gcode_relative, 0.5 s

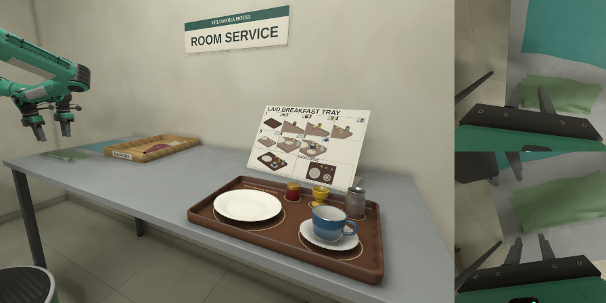R 416 130 91, 17 -1 -99, -1 -100 0, 36. L 545 150 91, -5 0 -100, 0 -100 0, 34. Base. Camera -118 -1288 335, 83 49 -25, 51 -86 0

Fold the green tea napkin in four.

T1 G91 G1 X-13.1 Y7.6 Z-4.9 A-0.1 B-0.9 C0.5 S35.8
T2 G91 G1 X-7.7 Y-10.0 Z-20.2 A-0.2 B-0.6 C-1.0 S33.9
